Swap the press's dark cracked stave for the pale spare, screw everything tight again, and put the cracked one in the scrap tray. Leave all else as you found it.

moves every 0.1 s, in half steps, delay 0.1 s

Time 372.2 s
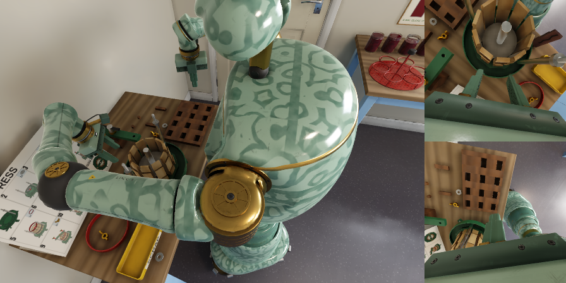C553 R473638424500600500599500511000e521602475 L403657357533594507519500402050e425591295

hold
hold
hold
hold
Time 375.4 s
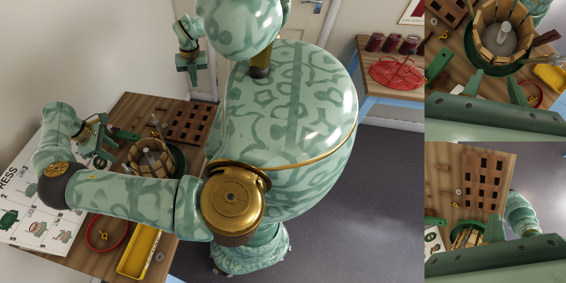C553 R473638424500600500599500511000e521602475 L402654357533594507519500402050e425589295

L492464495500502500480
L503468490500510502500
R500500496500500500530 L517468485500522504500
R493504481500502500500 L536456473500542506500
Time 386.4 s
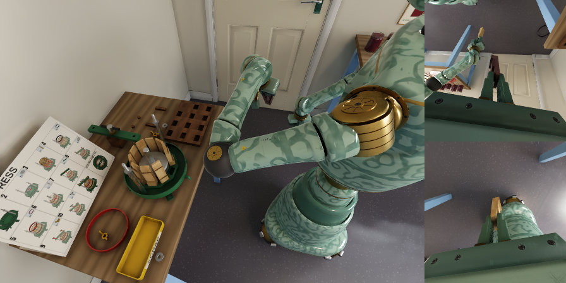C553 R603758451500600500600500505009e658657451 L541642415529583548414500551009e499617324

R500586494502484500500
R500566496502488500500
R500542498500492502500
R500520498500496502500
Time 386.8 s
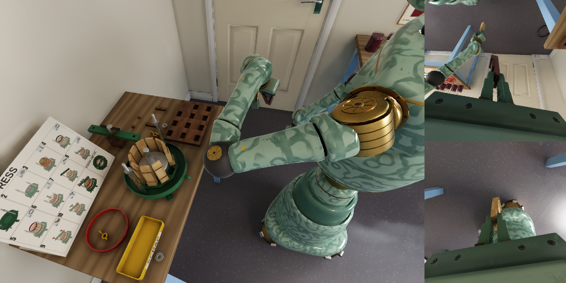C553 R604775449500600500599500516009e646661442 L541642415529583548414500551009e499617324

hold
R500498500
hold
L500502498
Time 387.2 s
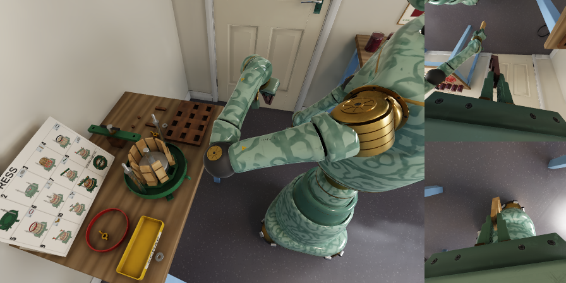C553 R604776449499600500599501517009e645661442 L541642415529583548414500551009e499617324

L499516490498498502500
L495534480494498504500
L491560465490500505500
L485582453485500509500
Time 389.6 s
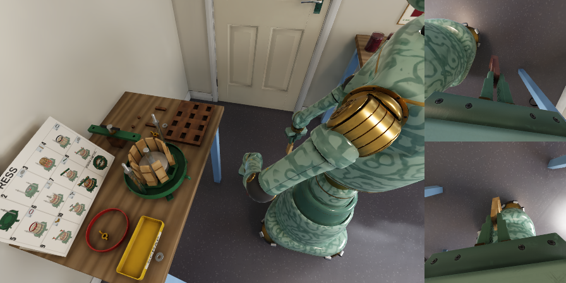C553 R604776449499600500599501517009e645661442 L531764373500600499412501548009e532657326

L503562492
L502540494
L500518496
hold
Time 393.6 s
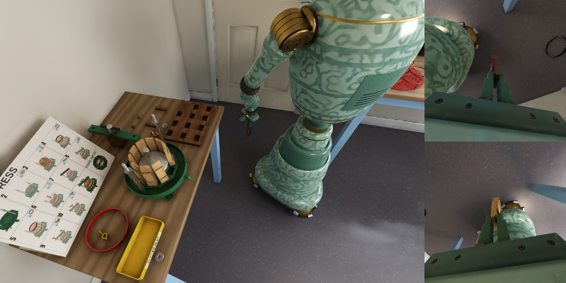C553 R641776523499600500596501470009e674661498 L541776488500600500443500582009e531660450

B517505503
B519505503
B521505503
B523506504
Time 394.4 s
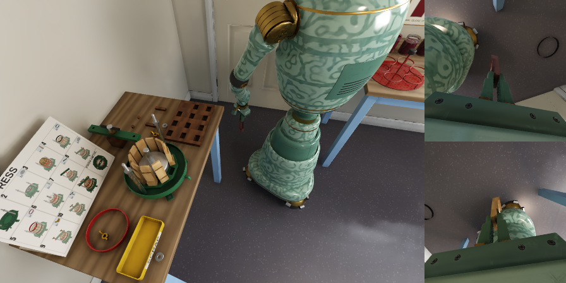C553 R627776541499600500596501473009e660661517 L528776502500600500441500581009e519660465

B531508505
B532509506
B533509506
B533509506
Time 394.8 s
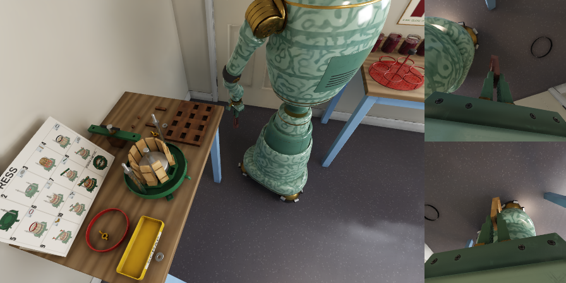C553 R616776553499600500597501474009e651661529 L518776513500600500440500580009e510660475

B534510506
B534510506
B534510506
B535509506
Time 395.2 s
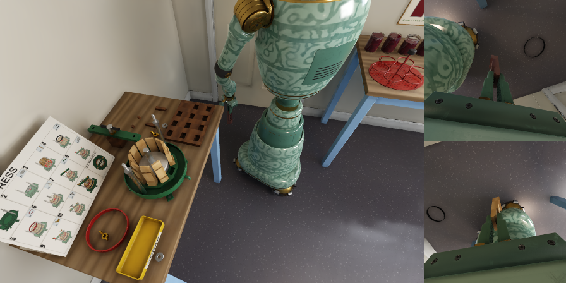C553 R605776565499600500597501476009e640661542 L508776523500600500438500579009e500660485

B535509506
B534509506
B533510506
B532509506
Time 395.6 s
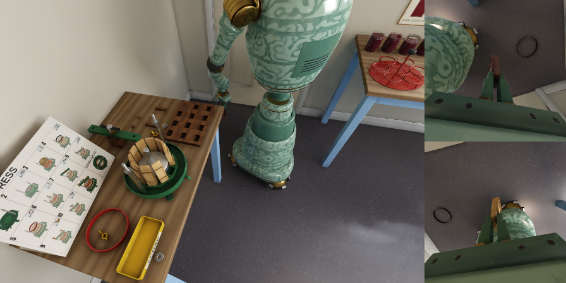C553 R594776578499600500598501478009e629661555 L497776534500600500437500578009e490660496

B532509506
B531509505
B529508505
B528507505
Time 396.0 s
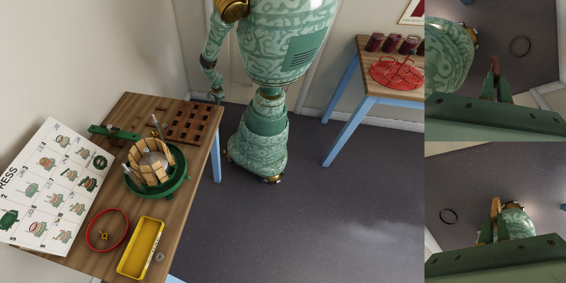C553 R583776589499600500598500480009e619661567 L487776544500600500436500577009e481660505

B527507505
B525507504
B523507504
B521506504
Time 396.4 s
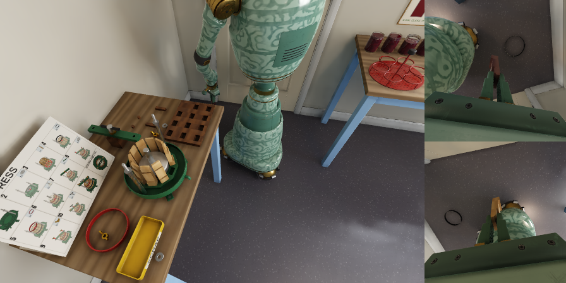C553 R575776598499600500598500481009e610661576 L479776551500600500435500576009e474660513

B519505503
B516504503
B514504503
B512504502
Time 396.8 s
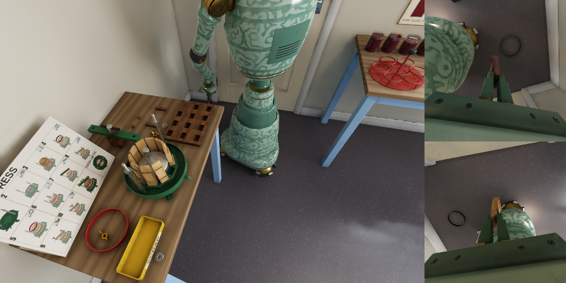C553 R569776604499600500598501482009e605661583 L474776556500600500434500575009e468660518

B510503501
B508502501
B505501501
hold
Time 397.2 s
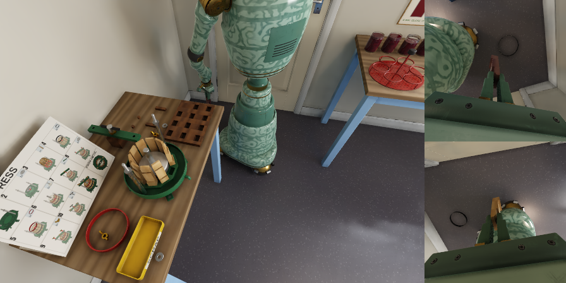C553 R566776606499600500598501482009e602661586 L471776559500600500434500575009e466660520

hold
hold
R500502500 L500502500
R500508500e502508500 L500508500e500510498
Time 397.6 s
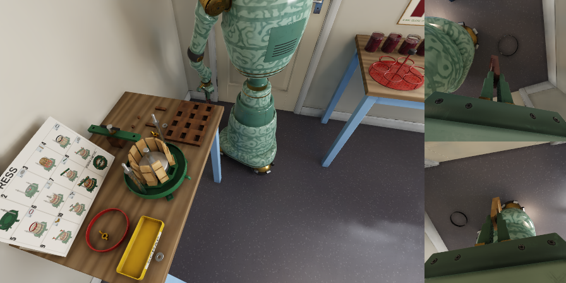C553 R566776606499600500598501482009e602661585 L471776559500600500434500575009e466660520

R500514498e506518500 L502514500e498518494
R502520498e508526501 L500520498e497526492
R500528500e506530502 L500528498e496532494
R500534500e506538502 L500534498e494540496
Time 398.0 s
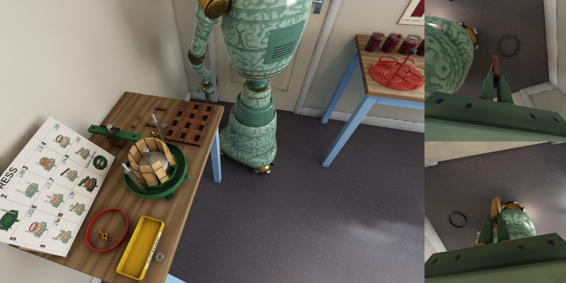C553 R566781606500600500598500482009e602666586 L471781558500600500434500575009e466666519

R500540500e502542502 L500540500e498544498
R500546498e494544502 L500546500e504546502
R498550500500500500500e488544501 L500550498e508546507
R500546500e494544504 L500546500500500500500e502544504
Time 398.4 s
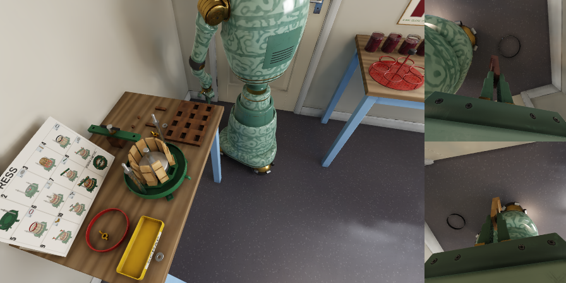C553 R566791606499600500598500482009e601676586 L472791558500600500434500575009e467675520

R502540500e506542506 L500540500e494544500
R502536500e512542507 L500536500e490542495
R500538498e508542507 L502538498e492542495
R500538498e508542507 L500536500e490542495
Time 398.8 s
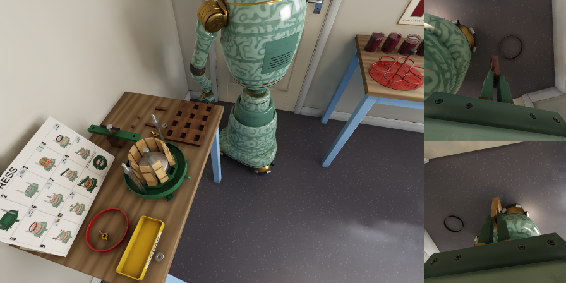C553 R566800606500600500598500482009e602685587 L472800558500600499434501575009e466684519

R500538500e508542507 L500538500e490542497
R500536500e510542507 L500538500e490542497
R500540498e506542506 L500540500e494544500
R500540498498500500500e506542504 L500540498e492542497
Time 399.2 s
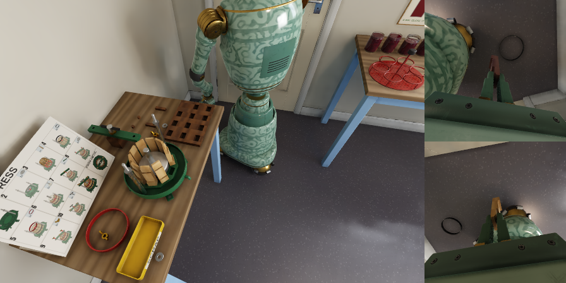C553 R567809605500600500598500482009e604694588 L472809558500600499434501575009e464694519

R500542500e504544506 L502542498e494544500
R500540500e506542506 L502540500e492544497
R502538500e510542507 L500538500e490544497
R502538498e510542507 L498536498e490542497
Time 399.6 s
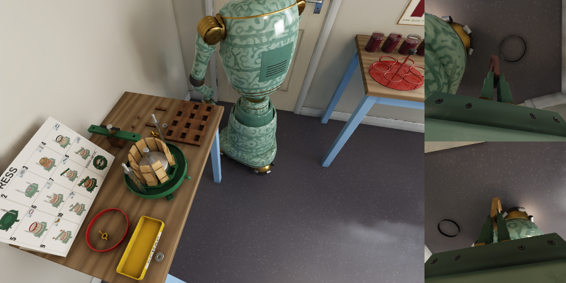C553 R566818605500600499598500482009e605703590 L472818558500600499434501575009e462703518

R500538498e508542507 L500538498498500500500e492542497
R498540500e503542508 L502542500e496544500
R500542500e503544508 L500542500e494544500
R500540500e506542506 L500538500e490542495
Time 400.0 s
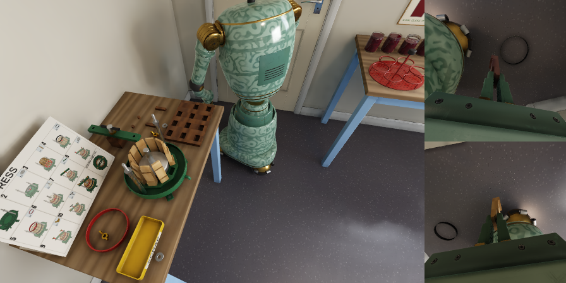C553 R567827605500600499598500482009e606713591 L472827558500600498434502575009e461713518

R500540500e504542506 L500540500e492542497
R500540500e506542506 L500540498e492542499
R500538500e507542509 L500538500e490542497
R502540500e505542508 L500540500e492542497
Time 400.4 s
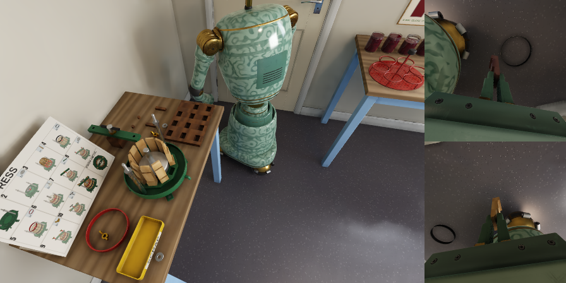C553 R567836605500600499598500482009e607722593 L472836557500600498434501575009e459722518

R500542500e501544508 L502542500e496544500
R500538500e505542508 L500540500e492542497
R500538500e506542506 L500538500e492542497
R500540500e504542506 L500538500e492542497
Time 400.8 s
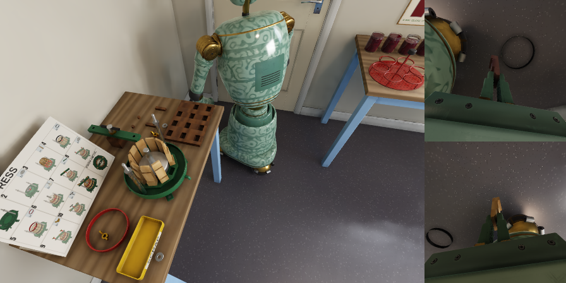C553 R567845605500600499598500482009e608731595 L472845558500600498434501575009e458731518

R500542500e501542508 L498542498e494542500
R500538500e503542508 L500540500e494542498
R500538500e506540506 L500538502e494542498
R500540500e502542506 L500540500e496542500
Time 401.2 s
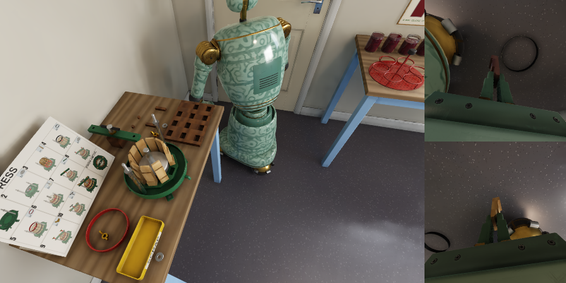C553 R567854605500600499598500482009e609740596 L472854558500600498434501575009e456741518

R500542500e499542508 L500542500502500500500e496542500
R500538500e503540508 L500538502e496540498
R500538502502500500500e503540508 L500538502e496540500
R498536502e503540508 L500536502e496540500
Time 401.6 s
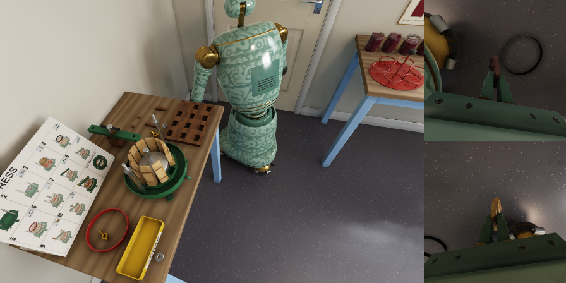C553 R567863605500600499598500482009e610749598 L472863558500600499434501575009e456750518

R498532502e508538507 L498532502e494538496
R498524502e512534507 L498524502e493534491
R500518502e508524507 L498518502e496524494
R500512504e502512504 L498512502502500500500e502514498
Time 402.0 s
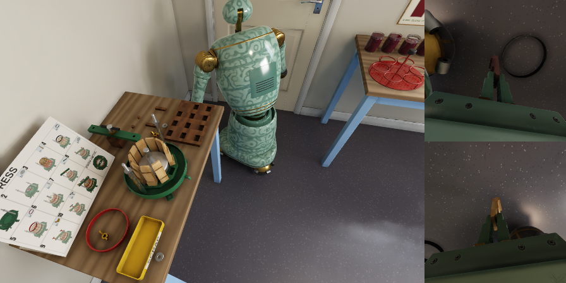C553 R566869606500600499598500482009e611756600 L471868558500600499434501575009e454757517

L500504502
hold
L500500500
hold
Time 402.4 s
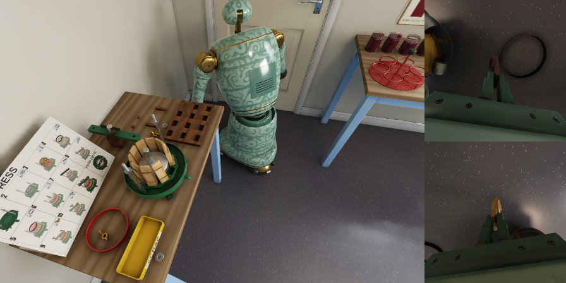C553 R566869606500600500598500482009e611757600 L471869559500600500434500575009e455757516

hold
R500502500502492500500 L496502498500498500500
R500504500502484500500 L490506495500496500500
R502508500500472500500 L484510493500494500500
R504512498500462500500 L480514493500492500500
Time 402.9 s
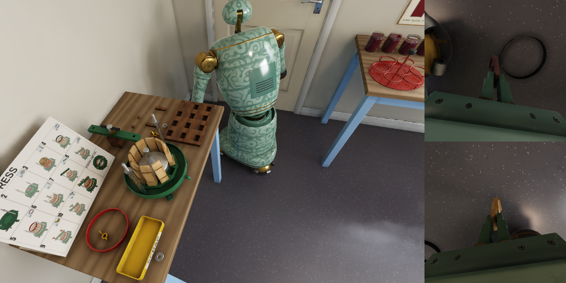C553 R566870606500600500600500491009e610757601 L470870558500600500432500574009e454758517

R504512500500456500500 L484516495500494500500
R504512498500454500500 L492518495
R504514500500454500500 L496516496500498500500
R504512498500458500500 L498512498
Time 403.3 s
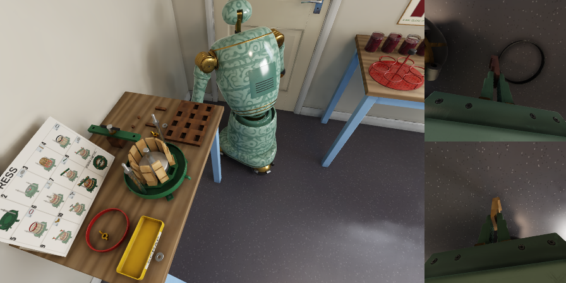C553 R567873606499600500597500524009e607757605 L467874557500600500430500571009e455758519

R502508500500468500500 L500506500
R500506500500480500500
R502502500500490498500
hold
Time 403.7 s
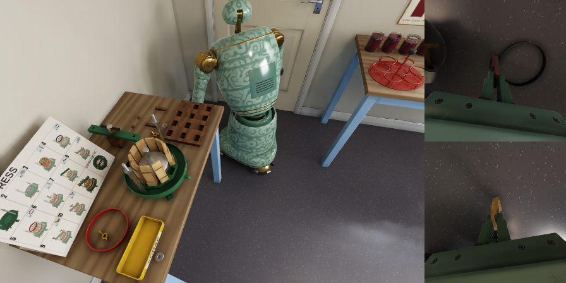C553 R567875607499600500590500544009e605757607 L467875557500600500429500571009e456759520

hold
R500500500
hold
L500500500
L500502500
L502504502502502500500
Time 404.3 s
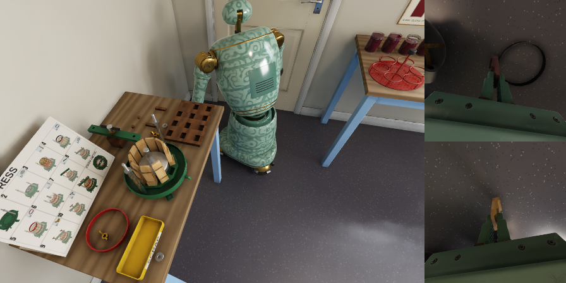C553 R567875607500600500590500544009e605757607 L467875557500600500429500571009e456759520

L500506502
L500508500
L500510498
L502510500
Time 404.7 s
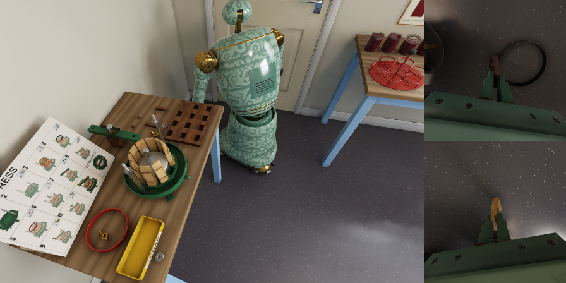C553 R567875607500600500590500544009e605757607 L467877557500600501430500571009e457759522

L500510500
L500510500
L500498498
hold
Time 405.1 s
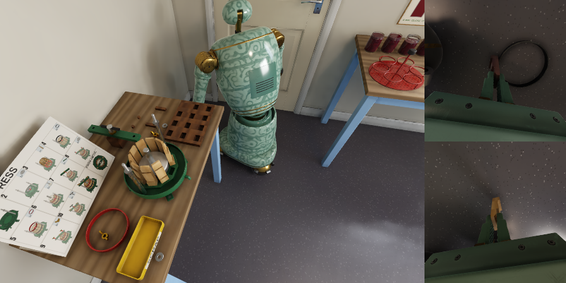C553 R567875607500600500590500544009e605757607 L467878557500600500430500571009e457759523

hold
hold
hold
hold
L500500500500500500510
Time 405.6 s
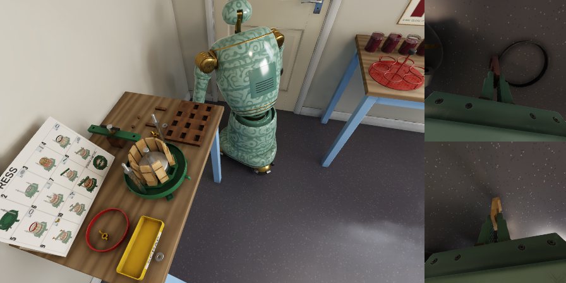C553 R567875607500600500590500544009e605757607 L467878557500600501430500571009e457759523

L500500500500500500507
L500500500
hold
L500500500500500500529
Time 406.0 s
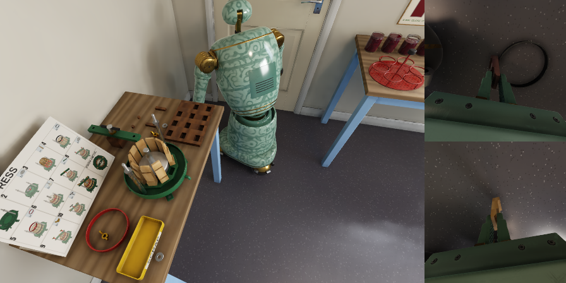C553 R567875607500600500590500544009e605757607 L467878557500600501430500571016e458760523

hold
hold
hold
hold
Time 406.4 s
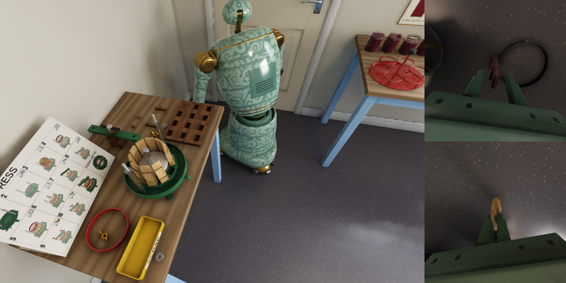C553 R567875607500600500590500544009e605757607 L467878557500600501430500571045e458760523

hold
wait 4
R500496500 L500496500
R500490502e500490500 L498490502e502492498
R498480504e498480498 L498480504e508482499
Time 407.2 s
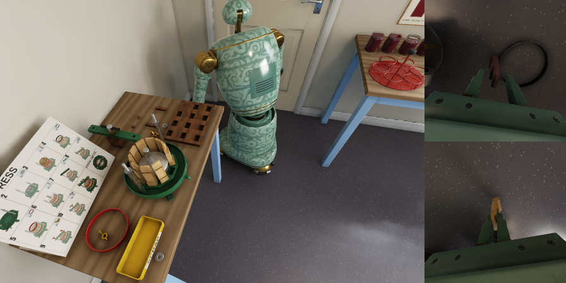C553 R567874607500600500590500544009e606757607 L467877557500600501430500571045e458759523

R498468504502500500500e496468496 L498470504e510470499
R500460502e498460496 L500460502502500500500e508462495
R500452502e504454496 L500452502e507458488
R500448500e508454497 L500448500e505458484
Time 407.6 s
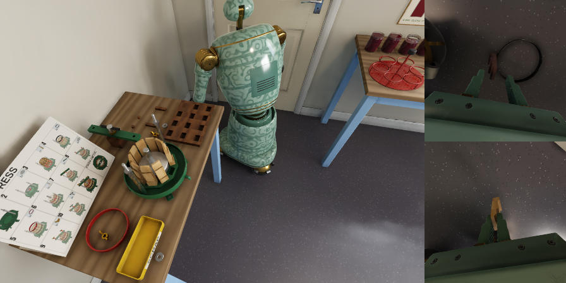C553 R567865608500600501590500544009e606749606 L466869558500600502430499571045e459751521

R500452498e504456494 L500452500e507458490
R500456500e500456494 L500456500e506458494
R500460500e496458494 L500460500500500502500e510460501
R500460500e497458492 L500460500e510460499
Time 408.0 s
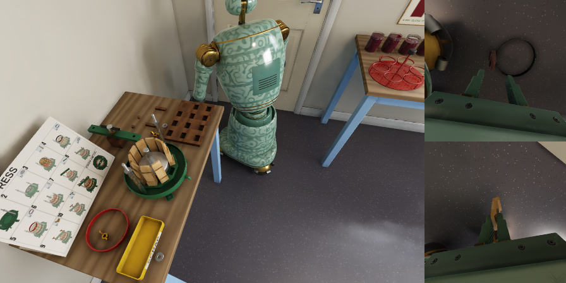C553 R567855608500600501590500544009e606739605 L466859558500600502430499571045e461742520

R500456500e501456492 L500456500e508460497
R500458500e499456492 L498458498e508458499
R500458500e497458492 L500460498e510458501
R500460498e495458492 L500460500e512460503
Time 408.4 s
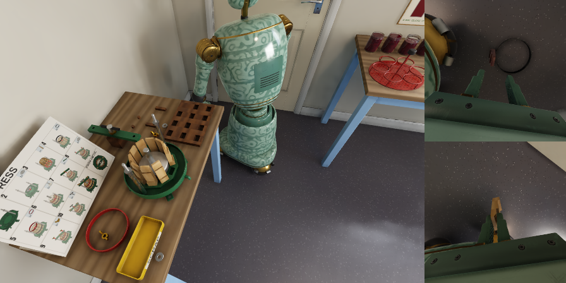C553 R567846608500600501590500544009e606730603 L466850559499600502430498571045e462733519

R502460498e497456492 L500458500e510458501
R500458500e499456492 L502458498e508458499
R500460500e497458492 L500460498e510458503
R500460498e495458490 L500462498e512460503
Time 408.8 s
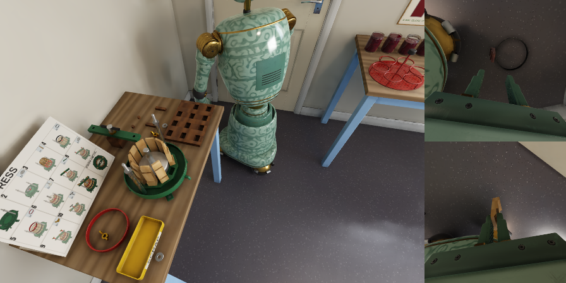C553 R567838608500600501590500544009e605720601 L466841558499600502430499571045e465724519

R500460498e495458490 L500460500e512458503
R502458498e497458490 L502458498e512458501
R502460498e495458490 L500460498e514458503
R502460498e495458490 L500460498e514458505
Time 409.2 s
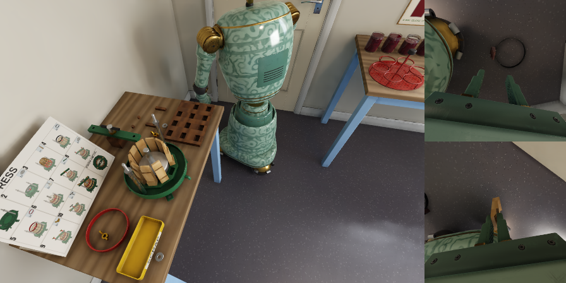C553 R567829608500600501590500544009e604711599 L466832558500600502430499571045e467715520

R500458498e495458488 L500458498e512458505
R500460498e491458485 L502462498498500500500e517456511
R500470498e479462480 L502470498e524456526
R502480496498500500500e477472482 L502480498e524466530
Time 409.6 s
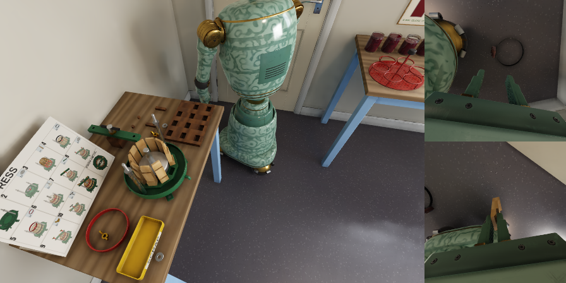C553 R567821607500600501590500544009e601702595 L467824558500600501430499571045e471706523

Re489486489 L500490496e513482515
Le504498502
hold
hold
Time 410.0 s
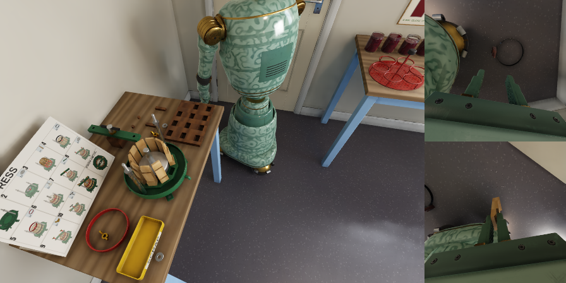C553 R567820606500600500590500544009e599701594 L467823557500600501430500571045e473703525

hold
R500498500
B499497506
B498492519
B497484535
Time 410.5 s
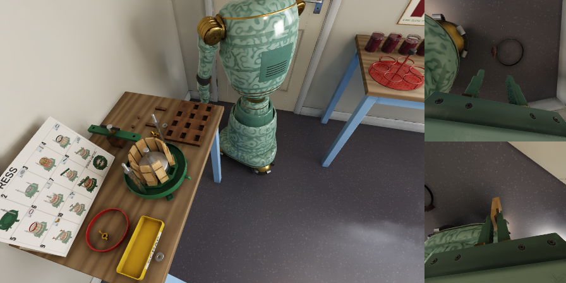C553 R567820607500600500589500546009e599701595 L467823556500600501429500570045e474703523

B495478550
B494473561
B494470566
B495469567
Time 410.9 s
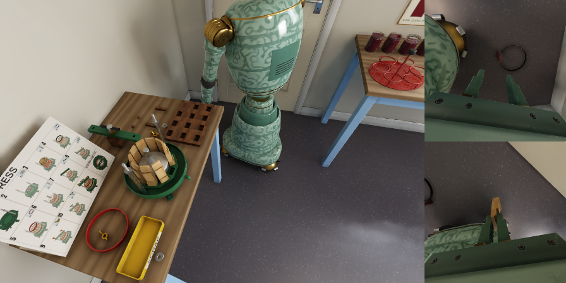C553 R562820611500600500581500559009e596701605 L472823545500600501419499558045e485703513

B495471564
B495475556
B496481543
B497488528
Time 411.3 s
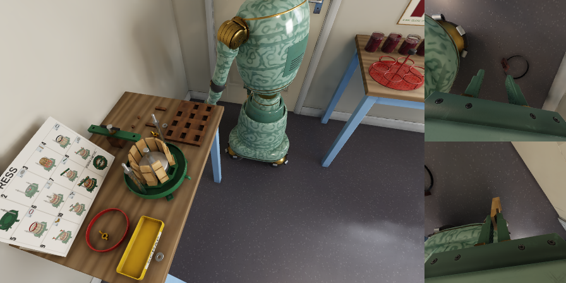C553 R556820615500600500568500573009e590701615 L479823534500600501409499542045e498703505

B499495512
L500500500500500498500 B500498506
B500497511
B500494521
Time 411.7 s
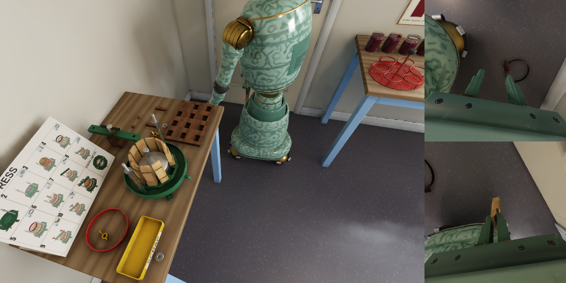C553 R555820615500600500565500576009e589701617 L481823531500600501408500538045e500703503

B500492529
B501489537
B501487545
B501485552
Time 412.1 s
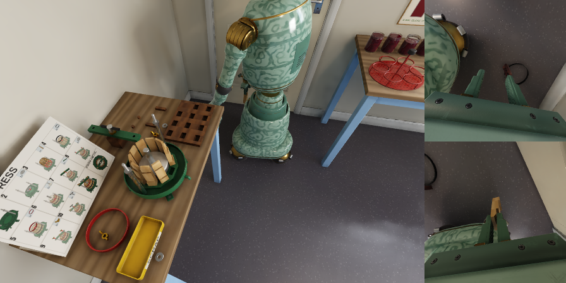C553 R548820616500600500558500582009e581701621 L484823525500600501404500529045e505703499

B501484558
B501482564
B502480569
B502479574
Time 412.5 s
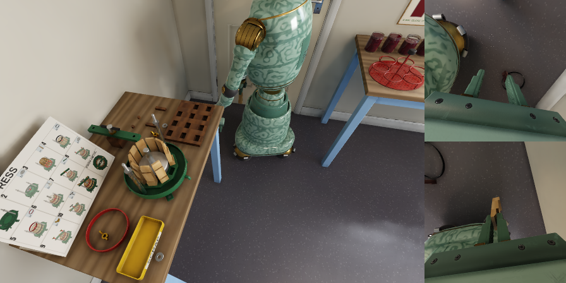C553 R537820616500600500542500591009e568701627 L490823514500600501401500511045e516703492

B502478577
B502478580
B502477580
B502477582
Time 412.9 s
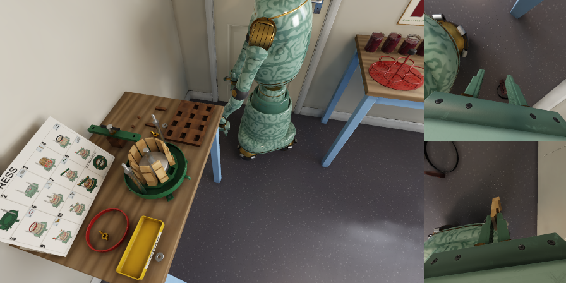C553 R522820612500600500519500598009e549701630 L500823502500600501401500487045e532703487

B502477581
B502477580
B502478578
B502479575
